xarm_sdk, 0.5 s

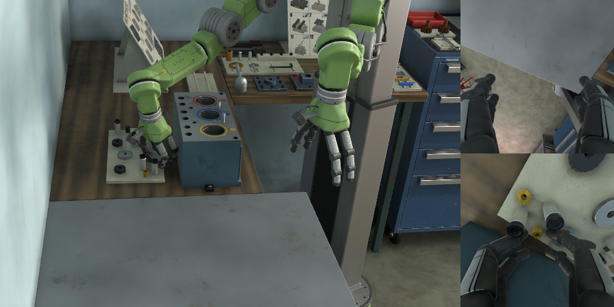R 533 -58 35, -23 -7 -97, 28 -96 0, 26, tips 18 -21 147, 18 21 147, -18 21 147, -18 -21 147. L 417 480 291, 0 0 -100, 0 -100 0, 126, tips 18 74 147, 18 -74 147, -18 -74 147, -18 74 147. Base. Camera 1255 1392 1017, -47 -72 -51, -85 52 6
right.set_servo_cartesian([532.9, -57.6, 35.5, 179.8, 14.2, 16.3])
right.set_gripper_position(174)
right.move_thumb(18.3, -21.1, 146.6)
right.move_index(18.4, 20.7, 146.6)
right.move_middle(-18.4, 20.6, 146.8)
right.move_ring(-18.4, -20.6, 146.6)
left.set_servo_cartesian([417.1, 480.4, 291.3, 179.9, 0.1, 0.0])
left.set_gripper_position(850)
left.move_thumb(18.4, 74.0, 146.6)
left.move_index(18.4, -74.1, 146.5)
left.move_middle(-18.4, -74.1, 146.5)
left.move_ring(-18.4, 74.1, 146.5)
base.move(0.0, 0.0, 0.0)

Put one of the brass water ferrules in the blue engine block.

right.set_servo_cartesian([532.4, -57.7, 35.7, 180.0, 14.3, 16.7])
right.set_gripper_position(59)
right.move_thumb(18.3, -11.4, 145.1)
right.move_index(18.4, 9.7, 144.2)
right.move_middle(-18.4, 7.7, 144.4)
right.move_ring(-18.4, -9.4, 144.1)
left.set_servo_cartesian([417.2, 480.5, 291.2, 179.9, 0.1, 0.0])
base.move(0.1, 0.0, 0.0)
